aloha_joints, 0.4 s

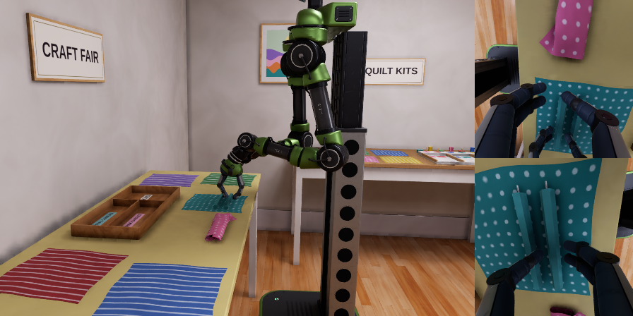R joints -47 -13 109 -38 -67 -124, 380 -5 842, 12 0 -99, -99 5 -12, 29, tips 0 -24 146, 12 22 146, -12 23 146. L joints -23 -23 125 -14 -64 -158, 363 130 879, 0 0 -100, 100 -5 0, 23, tips 0 20 145, 12 -20 146, -12 -19 146. Torso joints 689. Base. Camera 229 1702 1326, 7 -98 -18, -100 -7 1
[-0.394, -0.407, 2.177, -0.245, -1.112, -2.764, 0.18, 0.000, 0.020, 0.145, 0.012, -0.020, 0.146, -0.012, -0.019, 0.146, -0.825, -0.222, 1.897, -0.655, -1.165, -2.157, 0.23, 0.000, -0.024, 0.146, 0.012, 0.022, 0.146, -0.012, 0.023, 0.146, 0.689, 0.000, 0.000, 0.000]

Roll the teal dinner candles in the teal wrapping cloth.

[-0.495, -0.402, 2.122, -0.321, -1.113, -2.624, 0.12, 0.000, 0.017, 0.145, 0.012, -0.017, 0.146, -0.012, -0.016, 0.146, -0.738, -0.325, 2.054, -0.543, -1.241, -2.264, 0.23, 0.000, -0.024, 0.146, 0.012, 0.022, 0.146, -0.012, 0.022, 0.146, 0.689, 0.000, 0.000, 0.000]
